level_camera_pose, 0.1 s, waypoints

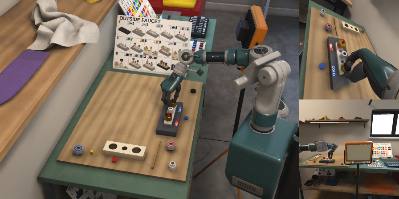R 102 1069 1392, 1 100 0, -76 1 -65, 25, tips 12 25 124, 24 67 125, 6 64 124, -10 43 56, -22 42 51. Base. Camera 1152, 0 60 80, 100 0 0
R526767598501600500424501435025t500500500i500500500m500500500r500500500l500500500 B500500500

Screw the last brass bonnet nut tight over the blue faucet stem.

R526767597501600500424501435010t511526491i497485495m500490496r501499500
